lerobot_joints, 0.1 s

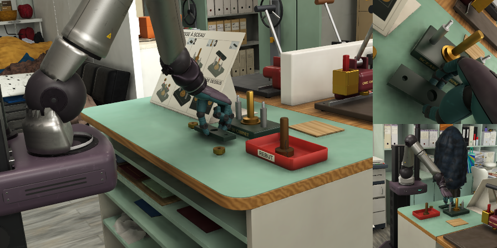R joints 13 35 45 120 -103 32 106, 489 176 28, 0 0 -100, 100 10 0, 34, tips 15 22 124, 23 71 125, 6 71 125, -10 41 57, -21 41 52. Torso joints 621. Camera -53 -908 382, 38 89 -27, 91 -41 -7
{"j1.pos": 13.1, "j2.pos": 35.2, "j3.pos": 45.4, "j4.pos": 120.3, "j5.pos": -103.2, "j6.pos": 32.3, "j7.pos": 106.3, "grip.pos": 35, "thumb_x.pos": 15.0, "thumb_y.pos": 22.3, "thumb_z.pos": 124.2, "index_x.pos": 23.1, "index_y.pos": 71.2, "index_z.pos": 125.1, "middle_x.pos": 5.9, "middle_y.pos": 71.1, "middle_z.pos": 125.1, "ring_x.pos": -9.8, "ring_y.pos": 41.3, "ring_z.pos": 57.1, "little_x.pos": -21.5, "little_y.pos": 40.6, "little_z.pos": 51.7, "t1.pos": 621.3}

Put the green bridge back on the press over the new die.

{"j1.pos": 18.1, "j2.pos": 28.3, "j3.pos": 50.7, "j4.pos": 115.7, "j5.pos": -81.7, "j6.pos": 31.1, "j7.pos": 85.2, "grip.pos": 20, "thumb_x.pos": 18.2, "thumb_y.pos": 56.0, "thumb_z.pos": 112.0, "index_x.pos": 21.5, "index_y.pos": 53.5, "index_z.pos": 120.1, "middle_x.pos": 5.4, "middle_y.pos": 52.7, "middle_z.pos": 118.1, "ring_x.pos": -9.8, "ring_y.pos": 42.1, "ring_z.pos": 56.4, "little_x.pos": -21.3, "little_y.pos": 41.0, "little_z.pos": 51.3, "t1.pos": 621.3}
